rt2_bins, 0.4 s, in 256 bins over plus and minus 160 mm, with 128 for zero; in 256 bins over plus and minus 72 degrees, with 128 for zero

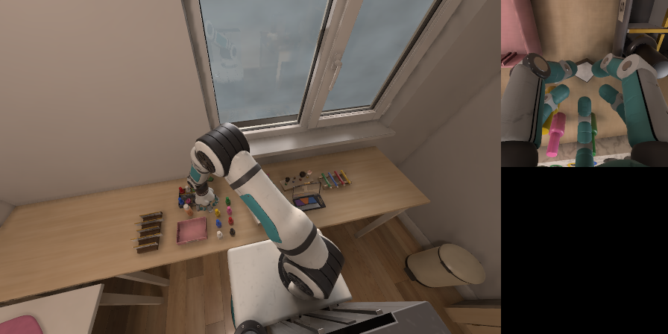R 484 309 47, 0 0 -100, 58 -82 0, 38, tips 0 -27 147, 26 -8 146, 16 22 147, -16 22 147, -26 -9 147. Base. Camera 17 173 907, 62 -14 -77, -21 -98 0

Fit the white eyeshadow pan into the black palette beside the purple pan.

0 128 128 124 128 128 128 199 128 130 127 126 128 128 126 126 127 129 126 128 131 129 127 128 128 128
